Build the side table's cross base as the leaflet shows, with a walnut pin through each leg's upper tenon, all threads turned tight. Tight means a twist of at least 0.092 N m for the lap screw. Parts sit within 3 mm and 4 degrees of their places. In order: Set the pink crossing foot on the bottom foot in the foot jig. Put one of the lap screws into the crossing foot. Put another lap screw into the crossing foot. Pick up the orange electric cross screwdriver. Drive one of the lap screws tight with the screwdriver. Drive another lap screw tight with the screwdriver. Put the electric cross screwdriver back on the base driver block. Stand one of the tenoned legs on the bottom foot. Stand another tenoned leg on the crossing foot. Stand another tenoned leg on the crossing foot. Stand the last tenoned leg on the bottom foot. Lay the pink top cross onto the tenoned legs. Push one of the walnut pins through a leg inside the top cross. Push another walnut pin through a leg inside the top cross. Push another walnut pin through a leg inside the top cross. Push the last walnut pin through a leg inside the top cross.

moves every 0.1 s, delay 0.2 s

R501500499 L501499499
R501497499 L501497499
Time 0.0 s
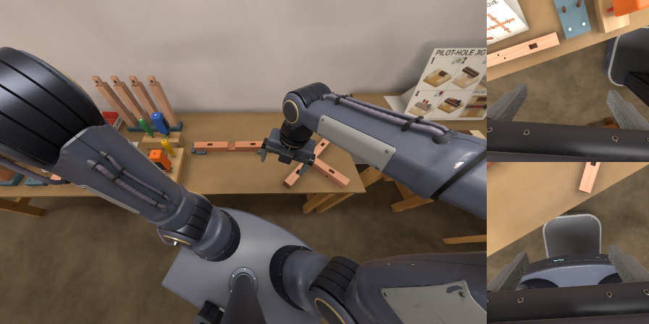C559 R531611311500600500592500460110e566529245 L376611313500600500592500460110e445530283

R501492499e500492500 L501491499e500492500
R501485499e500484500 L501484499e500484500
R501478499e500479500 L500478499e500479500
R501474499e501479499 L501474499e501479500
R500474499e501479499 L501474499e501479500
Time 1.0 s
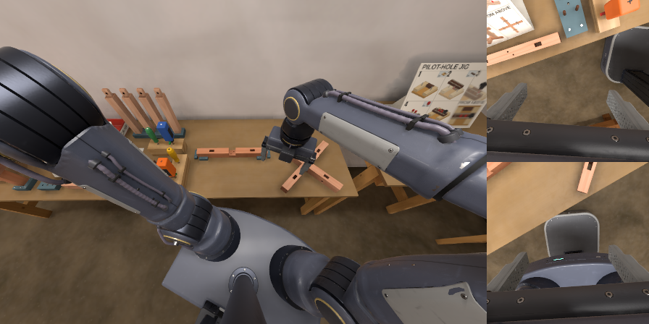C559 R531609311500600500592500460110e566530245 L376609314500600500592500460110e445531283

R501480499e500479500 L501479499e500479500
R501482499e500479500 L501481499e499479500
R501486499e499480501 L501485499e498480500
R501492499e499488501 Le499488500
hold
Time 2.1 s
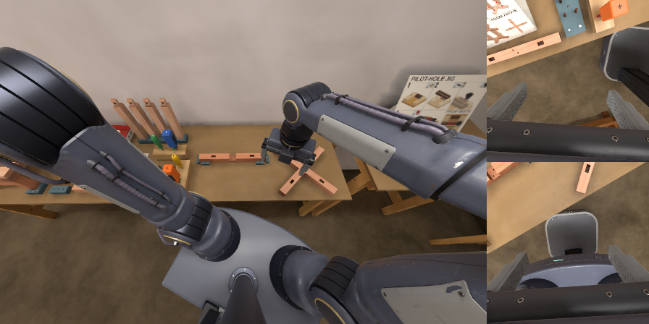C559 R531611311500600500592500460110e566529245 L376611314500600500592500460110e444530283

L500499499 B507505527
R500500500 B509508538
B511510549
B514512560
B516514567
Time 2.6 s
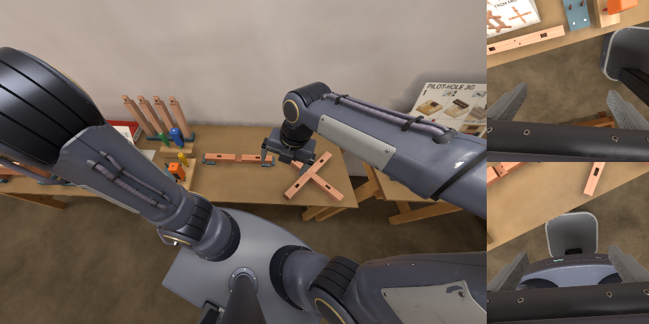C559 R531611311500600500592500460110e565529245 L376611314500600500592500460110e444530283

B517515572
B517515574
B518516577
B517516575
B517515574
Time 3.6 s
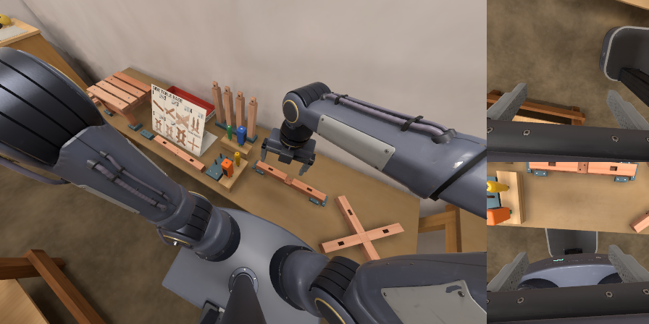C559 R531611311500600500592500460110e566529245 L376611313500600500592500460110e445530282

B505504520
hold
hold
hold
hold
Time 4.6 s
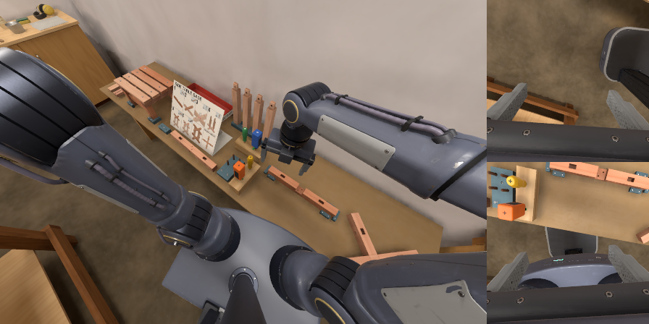C559 R531611311500600500592500460110e565529245 L376613316500600500592500462110e443530283

L504537539501488501500
L506538538501488501500
L508538538500488500500
L509537537500488500500
L511537537501486500500
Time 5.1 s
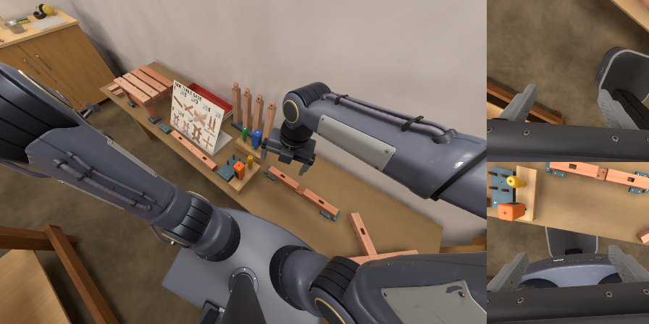C559 R531611311500600500592500460110e566529245 L378632335500600500598500482084e429536288

L512537537501485501500
L513536537501485501500
L515535537501484500500
L518535537500483500500e488526531
L521535537500482500500e492527532
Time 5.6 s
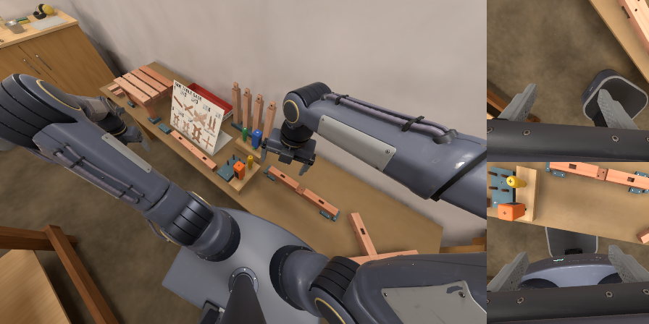C559 R531611311500600500592500460110e566529245 L384652356500600500600500508084e416548301

L523533536501481501500e498526533
L525532535501481501500
L526531535501481500500
L528531535500480500500
L528531534500480500500
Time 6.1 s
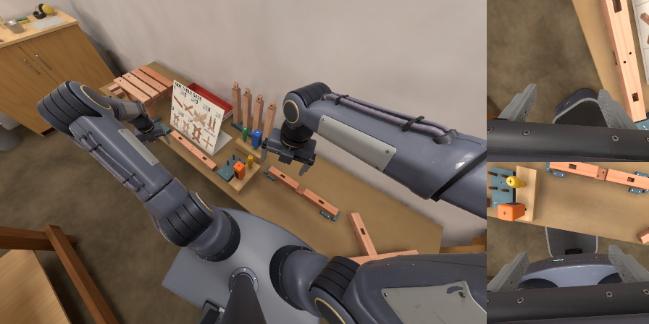C559 R531611311500600500592500460110e566529245 L395672376500600500591500541084e414562319

L529531532501482500500
L526531527501484500500
L522529522501486501500
L513523513501492501500
L505516504
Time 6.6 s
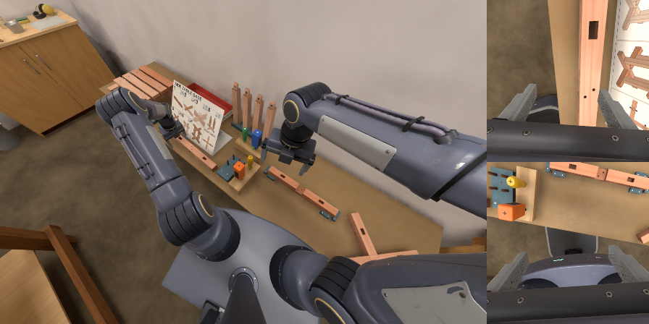C559 R531611311500600500592500460110e566529244 L410689394500600499572500570084e421578337

L500506499
L500501498
L500499499500500500500
hold
hold
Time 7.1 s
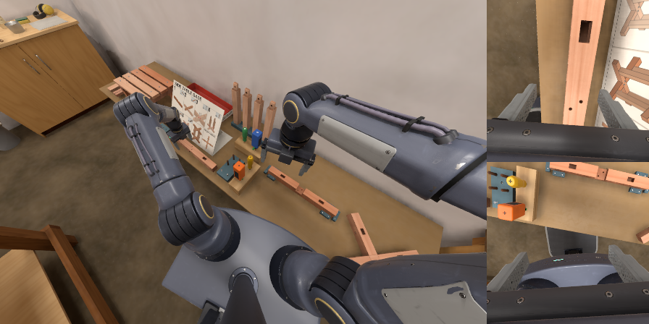C559 R531611311500600500592500460110e566529244 L413697398500600500567500575084e423584342

hold
hold
L501498498
L500497498
L500497498
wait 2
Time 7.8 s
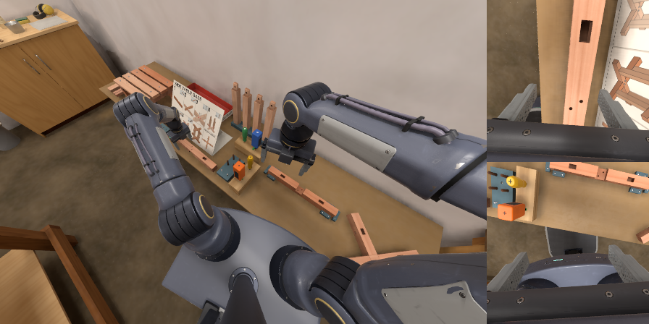C559 R531611311500600500592500460110e566529245 L413697398500600500567500575084e423584341

L501510499
L501520499
L501523499500500499500
L500520500
L500519499
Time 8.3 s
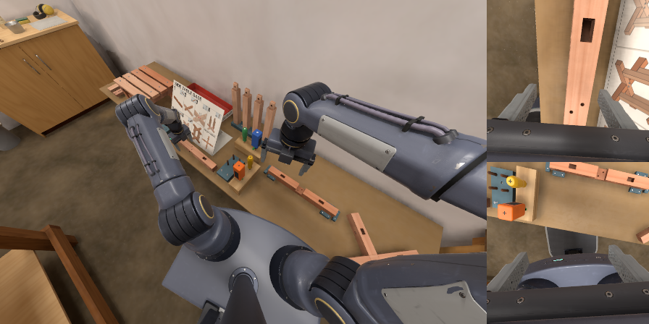C559 R531611311500600500592500460110e566529245 L413701398500600500567500575084e423587343

L500516499
L500510499
hold
hold
L501498499501500500460
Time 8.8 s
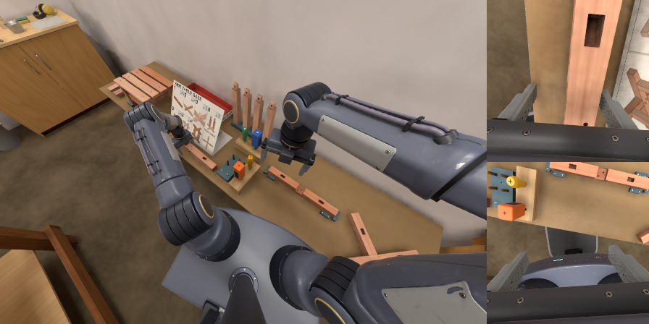C559 R531611311500600500592500460110e566529244 L413711398501600500567500575084e423595345

L501498499501500500460
L501498499500500500460
L500499499
L500499499500500501460
L500499498500500501460
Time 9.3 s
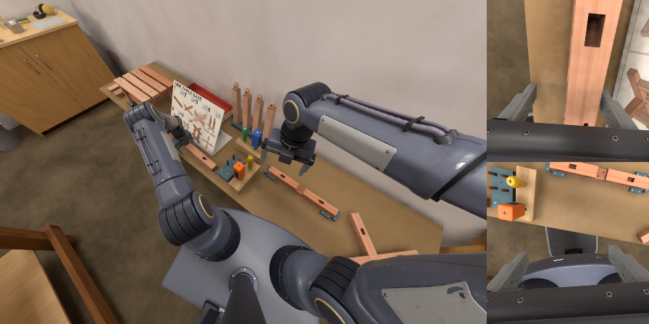C559 R531611311500600500592500460110e566529245 L413711398501600500567499575079e423595344

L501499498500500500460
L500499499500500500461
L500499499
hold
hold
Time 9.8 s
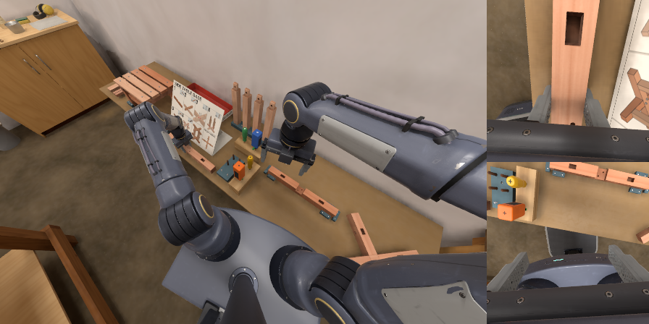C559 R531611311500600500592500460110e566529245 L413711398500600500566500575038e423595345

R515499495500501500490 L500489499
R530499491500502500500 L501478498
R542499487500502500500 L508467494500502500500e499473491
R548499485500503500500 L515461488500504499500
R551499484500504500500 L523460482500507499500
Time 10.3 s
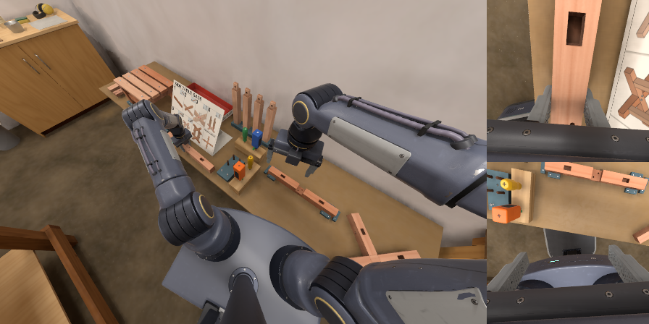C559 R539611309500600500591500458110e571529239 L414705397500600500567500574039e423588342

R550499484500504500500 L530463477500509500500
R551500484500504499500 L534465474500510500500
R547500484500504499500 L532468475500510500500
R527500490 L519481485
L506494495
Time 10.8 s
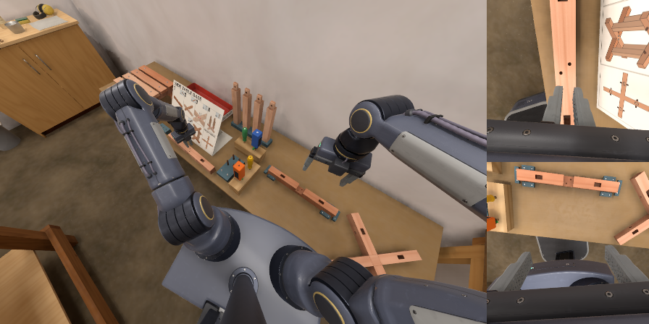C559 R566611301500600500588500452100e580531226 L427685387500600501577499564000e428566334

hold
R500499499500500500500 L498500500500500500540
R501499498 L491502506500498500540
L482507513500494500540
L473514520500491500540
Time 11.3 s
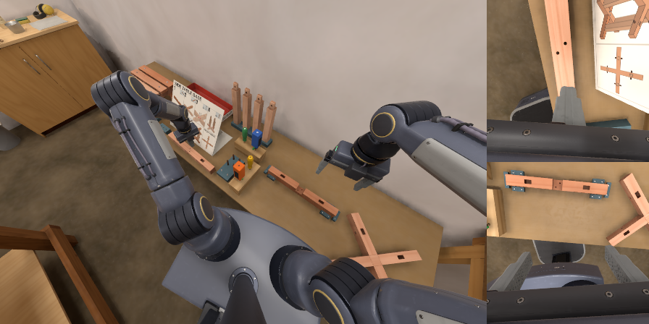C559 R570611299500600500587500451100e581531224 L430682385500600501579500561000e428565334

L467517523500490500540
L470519521500491500540
L476521517500493500540
L487519510500496500500
L495514503
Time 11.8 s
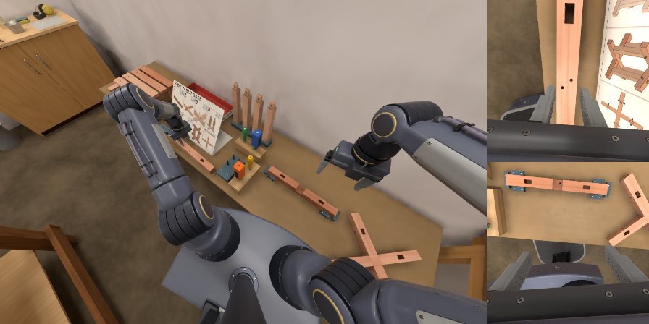C559 R570611300500600500587500451100e581531224 L417690395500600500569500572041e424577339

L500507499
hold
hold
hold
L501509500501500501500
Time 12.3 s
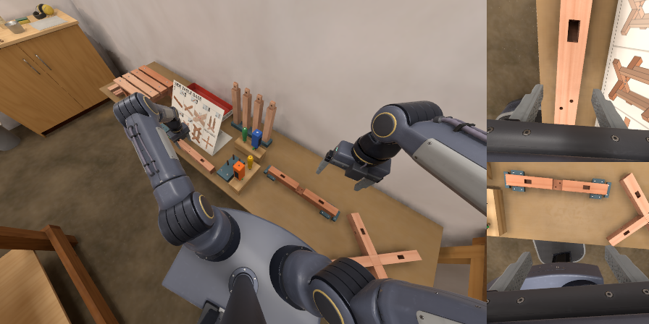C559 R570611299500600500587500451100e581531224 L413697398501600500567500575066e423585342

L501519500
L501522499
L500519499
L501518499
L500515500
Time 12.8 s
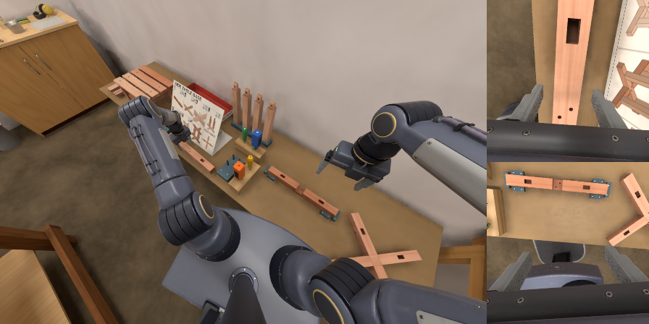C559 R570611300500600500587500451100e581531224 L413705398500600500567500574066e423591344

L500509499
hold
hold
L501499499500500500460
L501499499500500500460
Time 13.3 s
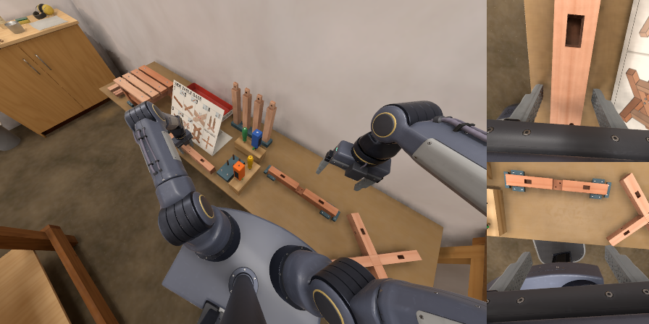C559 R570611299500600500587500451100e581531224 L413711398500600500567500574066e423595345

L501499499500500500460
hold
L500499499501500500460
L500499499501500500460
L500499499500500500490
L500499499500500500490
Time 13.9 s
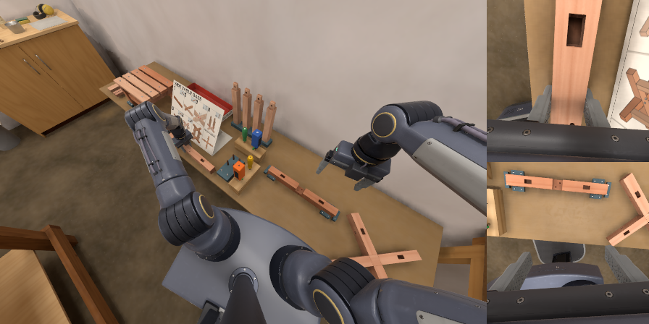C559 R570611299500600500587500451100e581531224 L413711398500600501567500574038e423595345

L500499499500500500490
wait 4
L500495499
L500490499
L501483499
L501479499
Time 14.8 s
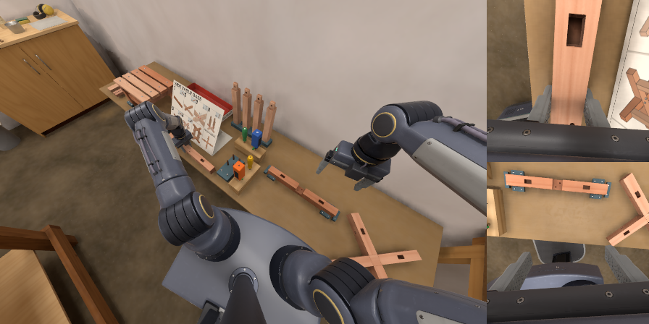C559 R570611299500600500587500451100e581531224 L413710398500600500567500574038e423594345

L501475499
L501475499
L501478499e498487494
L501482499
L500489499
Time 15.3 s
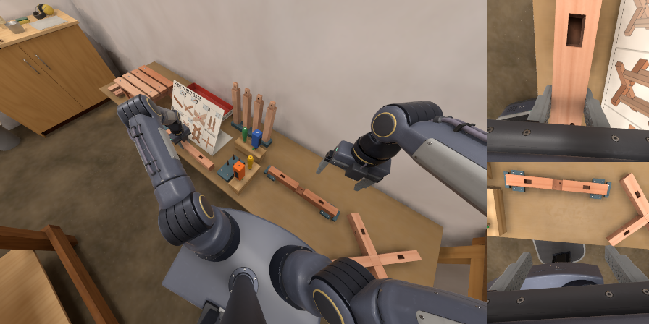C559 R570611299500600500587500451100e581531224 L413699398500600501567500574038e423585342

hold
L501498499
hold
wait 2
L512490495500503500500
L525480490500507500500
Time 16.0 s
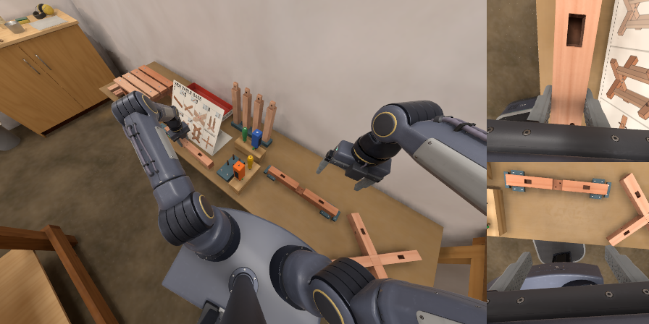C559 R570610299500600500587500451100e581531224 L413695398500600501567500574038e423583341

R501500498 L534469486500509500500
L536463482499510500500
L535459480499510499500
L533457479500510499500
L530456478500510500500
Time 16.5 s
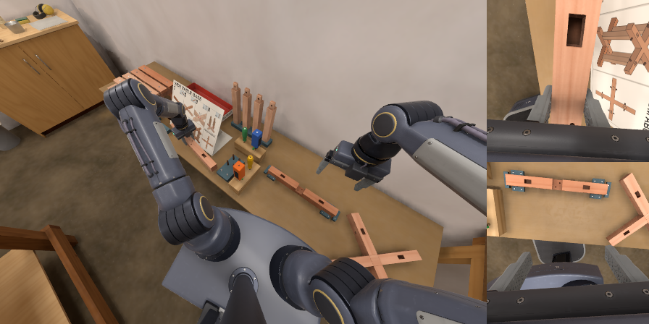C559 R570611299500600500587500451100e581531224 L426684393499600501576500566038e428570337

L529455478499510500500
L530455478499511500500
L530455479499511499500
L532456479499512499500
L534459480499513500500
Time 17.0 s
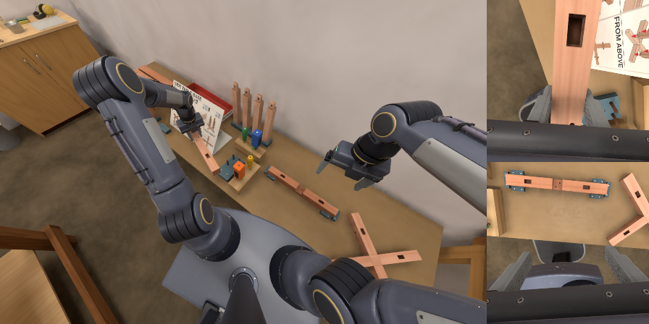C559 R570611300500600500587500451100e581531224 L442661382499600501587500550038e434551323

L539463483500515500500
L543468486500517500500
L546476489500519500500e505495495
L549483491499519499500e505499503
L550491492499519499500e509502511
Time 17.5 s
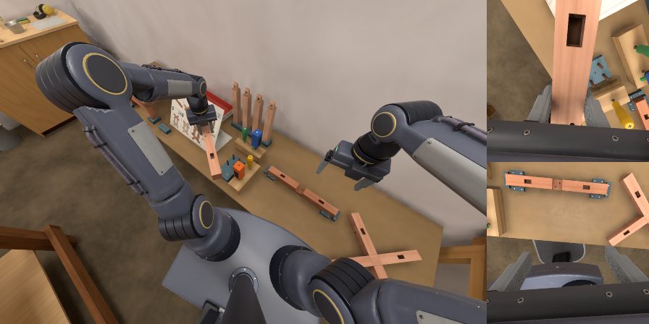C559 R570611300500600500587500451100e581531225 L462641372500600501597500525038e438540310

L553497493500519500500e513505516
L553503493500518500500
L554508492500517500500
L554512491500516500500
L553516490500515499500
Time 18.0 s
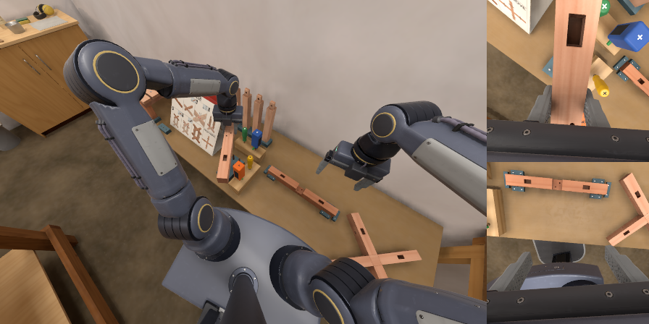C559 R570611300500600500587500451100e581531225 L489638368500600501599500489038e444542316

L551519489500513499500
L550521487500512500500
L547522486500511500500
L547524485499510500500
L546525484500508499500e536521518
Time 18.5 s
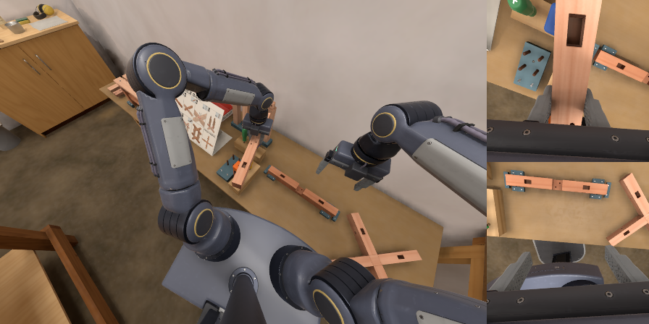C559 R570611299500600500587500451100e580531224 L520649362500600501592500461038e463550331

L544527482500507499500
L543527482500507500500
L544528481500506500500
L543528481500506500500
L542529481500505500500
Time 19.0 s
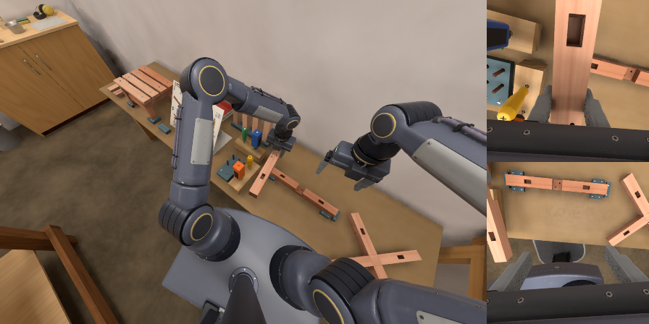C559 R570611299500600500587500451100e581531224 L543662355500600501586500448038e480560337

L541529480500505500500
L540529480500504499500e538531498
L539530480500504499500
L538530481500504500500
L536530481500503500500
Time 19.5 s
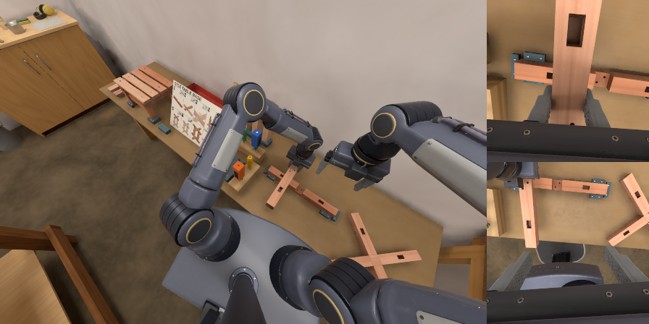C559 R570611299500600500587500451100e580531224 L566679344500600501580500441038e503574337

L531528483500502499500
L518522489
L505514497
L499506500499500500500
hold
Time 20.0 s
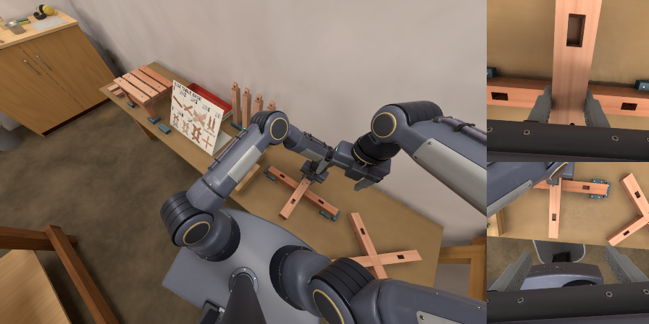C559 R570611299500600500587500451100e580531224 L583696335501600501577500437038e520591331

hold
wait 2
L498499500
L498499501
hold
hold
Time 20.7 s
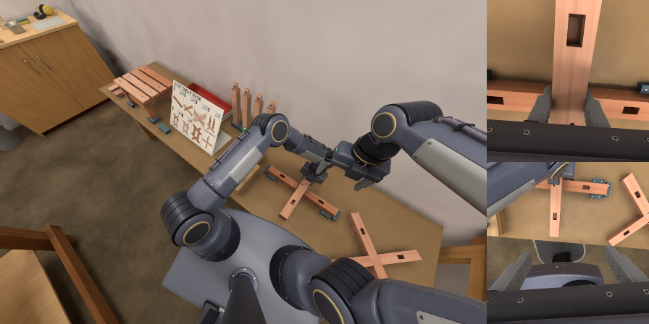C559 R570611299500600500587500451100e580531224 L583697336501600500577500437038e520592331

hold
L498500499
L498502499
L498504499
L499504500
L499504500500501500500
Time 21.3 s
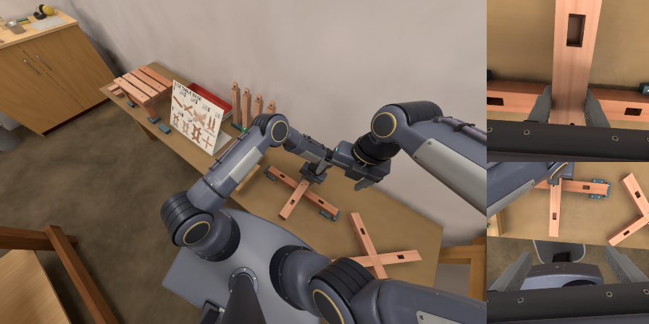C559 R570611299500600500587500451100e580531224 L583698336501600500577500437038e520592332

L498503499
L498504499
L498504499
L499504500
L499503499
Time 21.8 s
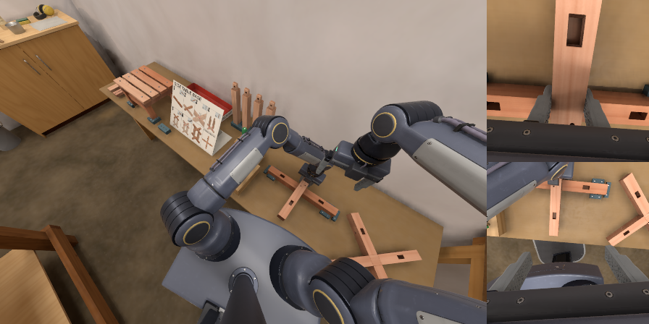C559 R570611299500600500587500451100e580531224 L583702336501600500577500436038e521594332

L499503499
L499503499
L499503500
L499503500
L499504500
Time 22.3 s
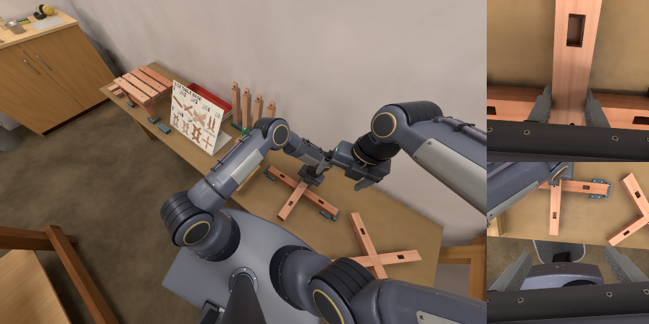C559 R570611299500600500587500451100e580531224 L583704336501600500577500436038e521596332

L499504499
L498504499
L499503500
L499503500
L499504499
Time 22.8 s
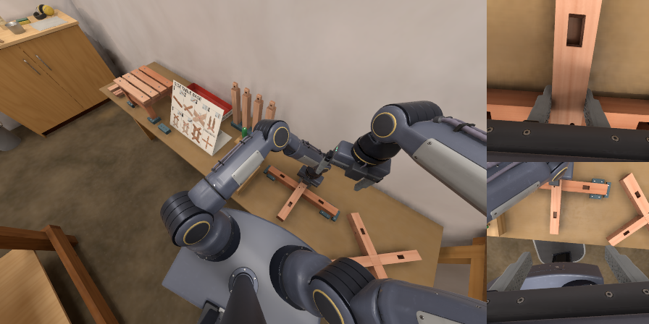C559 R570611299500600500587500451100e580531224 L583707336501600500577500436038e522598331

L499504499
L499503499
L499503500
L499503500
hold
